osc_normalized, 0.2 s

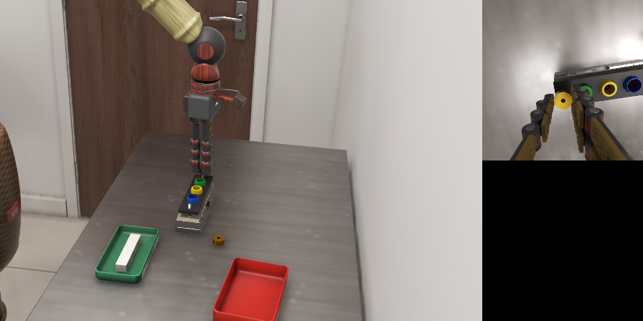R 653 56 98, 0 0 -100, -17 -98 0, 24. Camera 821 -1220 747, -6 89 -45, 99 9 5

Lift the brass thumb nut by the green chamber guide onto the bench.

[-0.027, 0.006, 0.086, -0.001, 0.000, -0.097, 0.69]
